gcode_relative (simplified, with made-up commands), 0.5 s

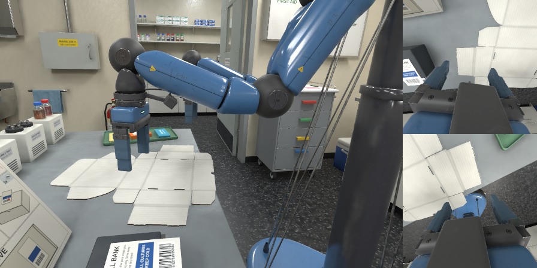R 515 -130 925, 0 0 -100, 0 -100 0, 94. L 563 315 931, 0 0 -100, 0 -100 0, 94. Base. Camera 331 803 1152, 14 -94 -30, -99 -16 2

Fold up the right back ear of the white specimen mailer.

T1 G91 G1 X-4.3 Y-7.4 Z-21.5 A14.9 B-2.5 C-12.5 S54.0
T2 G91 G1 X0.2 Y0.0 Z-0.4
